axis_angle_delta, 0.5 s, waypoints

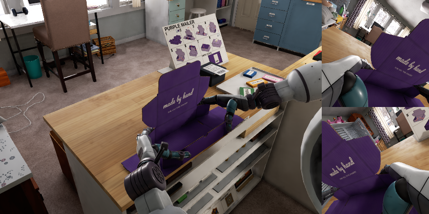R 553 -188 47, 3 91 -41, 100 -4 -3, 119, tips 21 -31 141, 30 147 141, 6 149 141. L 559 36 55, 4 -91 -41, -100 -6 3, 119, tips 22 29 142, 30 -143 145, 6 -143 147. Base. Camera 99 492 652, 61 -56 -57, -68 -74 0

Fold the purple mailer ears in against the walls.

right position: 0.0 1.5 0.1; rotation: 0.33 -0.79 -0.52 0.1; thumb: 0.0 0.1 0.0; index: 0.0 0.0 0.0; middle: 0.0 0.0 0.0
left position: -0.3 0.2 -0.1; rotation: -0.89 -0.37 -0.26 0.1; thumb: 0.0 0.0 0.0; index: 0.0 0.1 0.0; middle: 0.0 0.0 0.0
base: 0.0 0.0 0.0
